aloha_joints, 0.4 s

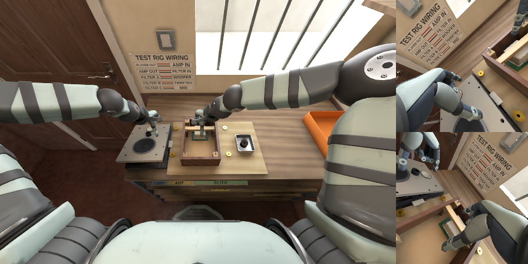R joints 130 15 49 111 31 2 -9, 485 -1 164, -16 17 -97, 94 32 -10, 52, tips 12 -5 105, 12 84 105, 5 36 62, -8 34 55. L joints 137 38 37 120 40 7 -10, 491 183 154, -11 -17 -98, -99 -5 12, 53, tips 13 5 104, 12 -84 105, 5 -37 62, -8 -34 55. Torso joints 754. Base. Head 0 55. Camera 127 0 636, 57 0 -82, 0 -100 0
[2.391, 0.664, 0.647, 2.096, 0.706, 0.117, -0.176, 0.66, 0.013, 0.005, 0.104, 0.012, -0.084, 0.105, 0.005, -0.037, 0.062, -0.008, -0.034, 0.055, 2.268, 0.268, 0.855, 1.935, 0.548, 0.030, -0.159, 0.65, 0.012, -0.005, 0.105, 0.012, 0.084, 0.105, 0.005, 0.036, 0.062, -0.008, 0.034, 0.055, 0.754, 0.000, 0.000, 0.000, 0.001, 0.960]

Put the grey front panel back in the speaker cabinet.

[2.559, 1.037, 0.460, 2.039, 0.739, -0.076, -0.527, 0.66, 0.013, 0.005, 0.104, 0.012, -0.084, 0.105, 0.005, -0.037, 0.062, -0.008, -0.033, 0.055, 2.235, 0.130, 0.938, 1.877, 0.629, 0.032, 0.099, 0.65, 0.012, -0.004, 0.105, 0.012, 0.084, 0.106, 0.005, 0.036, 0.061, -0.008, 0.034, 0.055, 0.755, 0.000, 0.000, 0.000, 0.002, 0.959]
